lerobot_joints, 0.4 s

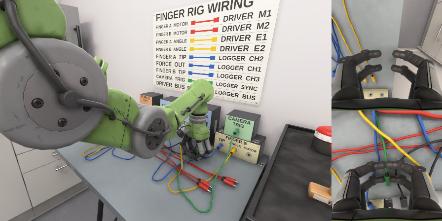R joints -7 18 26 55 137 123 67, 578 -135 -3, 0 0 -100, 21 98 0, 0, tips 18 -7 129, 18 4 129, -18 12 128, -18 -10 128. L joints 16 -17 64 62 125 141 18, 465 311 60, 0 0 -100, 1 100 0, 21, tips 18 18 131, 18 -19 130, -18 -18 131, -18 18 131. Torso joints 726. Base. Camera 86 -402 370, 73 61 -32, 65 -76 1
{"right_j1.pos": -7.1, "right_j2.pos": 17.5, "right_j3.pos": 26.4, "right_j4.pos": 55.4, "right_j5.pos": 137.3, "right_j6.pos": 123.1, "right_j7.pos": 66.6, "right_grip.pos": 0, "right_thumb_x.pos": 17.7, "right_thumb_y.pos": -7.2, "right_thumb_z.pos": 129.1, "right_index_x.pos": 18.4, "right_index_y.pos": 4.5, "right_index_z.pos": 129.2, "right_middle_x.pos": -18.4, "right_middle_y.pos": 12.1, "right_middle_z.pos": 128.1, "right_ring_x.pos": -18.4, "right_ring_y.pos": -9.8, "right_ring_z.pos": 128.3, "left_j1.pos": 16.3, "left_j2.pos": -16.6, "left_j3.pos": 64.2, "left_j4.pos": 62.1, "left_j5.pos": 124.9, "left_j6.pos": 141.3, "left_j7.pos": 18.3, "left_grip.pos": 17, "left_thumb_x.pos": 18.5, "left_thumb_y.pos": 18.4, "left_thumb_z.pos": 130.9, "left_index_x.pos": 18.4, "left_index_y.pos": -18.6, "left_index_z.pos": 130.4, "left_middle_x.pos": -18.4, "left_middle_y.pos": -17.9, "left_middle_z.pos": 130.6, "left_ring_x.pos": -18.4, "left_ring_y.pos": 17.8, "left_ring_z.pos": 130.6, "t1.pos": 726.2, "forward.pos": 0.0, "left.pos": 0.0, "turn_left.pos": 0.0}

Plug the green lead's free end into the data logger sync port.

{"right_j1.pos": -7.1, "right_j2.pos": 16.4, "right_j3.pos": 29.5, "right_j4.pos": 56.2, "right_j5.pos": 134.4, "right_j6.pos": 127.6, "right_j7.pos": 63.9, "right_grip.pos": 0, "right_thumb_x.pos": 18.0, "right_thumb_y.pos": 8.7, "right_thumb_z.pos": 117.7, "right_index_x.pos": 18.4, "right_index_y.pos": -19.5, "right_index_z.pos": 109.7, "right_middle_x.pos": -18.4, "right_middle_y.pos": -11.8, "right_middle_z.pos": 112.6, "right_ring_x.pos": -18.4, "right_ring_y.pos": 13.6, "right_ring_z.pos": 112.1, "left_j1.pos": 16.3, "left_j2.pos": -16.7, "left_j3.pos": 64.2, "left_j4.pos": 62.1, "left_j5.pos": 124.9, "left_j6.pos": 141.4, "left_j7.pos": 18.2, "left_grip.pos": 17, "left_thumb_x.pos": 18.4, "left_thumb_y.pos": 18.4, "left_thumb_z.pos": 130.9, "left_index_x.pos": 18.4, "left_index_y.pos": -18.5, "left_index_z.pos": 130.5, "left_middle_x.pos": -18.4, "left_middle_y.pos": -17.8, "left_middle_z.pos": 130.7, "left_ring_x.pos": -18.4, "left_ring_y.pos": 17.7, "left_ring_z.pos": 130.6, "t1.pos": 726.1, "forward.pos": 0.1, "left.pos": 0.1, "turn_left.pos": 0.0}
